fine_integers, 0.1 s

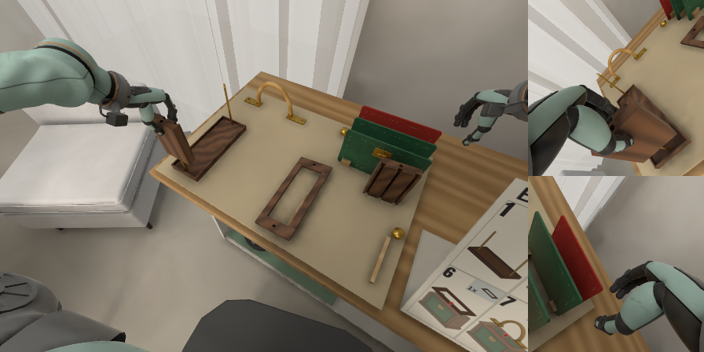R 583 -251 181, 0 1 -100, 100 8 0, 38, tips 12 14 105, 18 65 105, 4 65 105. L 454 353 178, 1 0 -100, -96 29 -1, 18, tips 13 -22 104, 17 -52 106, 3 -53 106. Base. Head 16 47. Camera 145 23 535, 54 19 -82, 28 -96 -4
58299,-25132,18111,-21265,-23082,-113,3791,1250,1433,10482,1773,6477,10539,351,6492,10536,45442,35316,17761,-18716,25164,-155,1751,1262,-2245,10435,1723,-5235,10564,318,-5276,10564,0,0,0,2865,8191

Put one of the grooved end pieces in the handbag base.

58295,-25146,18110,-21266,-23082,-108,3808,1238,1401,10484,1766,6461,10583,353,6495,10586,45387,35301,14192,-18695,25136,-167,259,1304,-3349,10139,1695,-4477,10342,342,-4843,10423,0,-7,0,2865,8191
